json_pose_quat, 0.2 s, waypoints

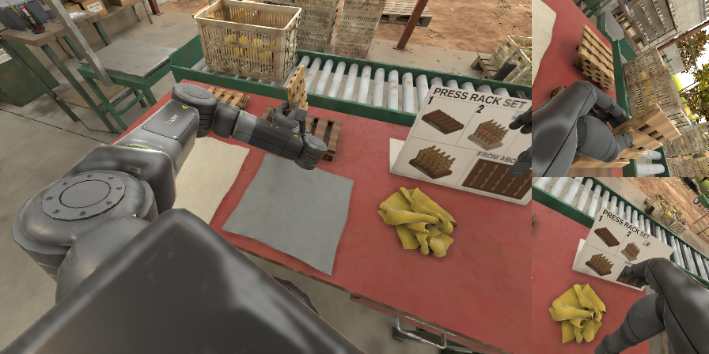R 473 -135 1184, 0 0 -100, 100 0 0, 96, tips 15 -12 123, 21 106 124, 4 106 125, -13 107 122, -28 104 102. L 566 332 1003, 95 30 0, 29 -93 24, 10, tips 15 -33 124, 21 -57 126, 5 -58 122, -12 -57 121, -27 -55 109. Base. Head 37 54. Camera 57 45 1418, 45 35 -82, 61 -80 -1
{"right": {"position": [0.473, -0.135, 1.184], "rotation": [0.001, 0.707, 0.707, 0.000], "gripper": 0.096, "thumb": [0.015, -0.012, 0.123], "index": [0.021, 0.106, 0.124], "middle": [0.004, 0.106, 0.125], "ring": [-0.013, 0.107, 0.122], "little": [-0.028, 0.104, 0.102]}, "left": {"position": [0.566, 0.332, 1.003], "rotation": [0.020, -0.680, -0.191, -0.707], "gripper": 0.010, "thumb": [0.015, -0.033, 0.124], "index": [0.021, -0.057, 0.126], "middle": [0.005, -0.058, 0.122], "ring": [-0.012, -0.057, 0.121], "little": [-0.027, -0.055, 0.109]}, "base": [0.000, 0.000, 0.000], "head": [0.650, 0.948]}

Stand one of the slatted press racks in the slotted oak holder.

{"right": {"position": [0.473, -0.135, 1.183], "rotation": [0.000, 0.707, 0.707, 0.000]}, "left": {"position": [0.593, 0.259, 0.992], "rotation": [0.068, -0.690, -0.143, -0.706], "gripper": 0.000, "thumb": [0.020, -0.073, 0.103], "index": [0.018, -0.026, 0.110], "middle": [0.004, -0.055, 0.121], "ring": [-0.011, -0.052, 0.119], "little": [-0.028, -0.056, 0.109]}}
